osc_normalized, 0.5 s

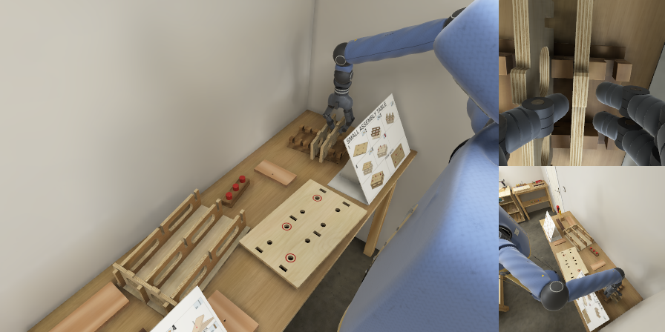R 747 -713 114, -2 0 -100, -97 -24 2, 23, tips 0 -24 177, 15 22 178, -15 22 178. Base. Camera 45 472 1083, 56 -49 -67, -70 -72 -5

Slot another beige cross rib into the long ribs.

[0.001, 0.002, -0.030, 0.001, 0.000, -0.011, 0.69, 0.000, 0.000, 0.000, 0.000, 0.000, 0.000, 0.000, 0.000, 0.000, 0.000, 0.000, 0.000]
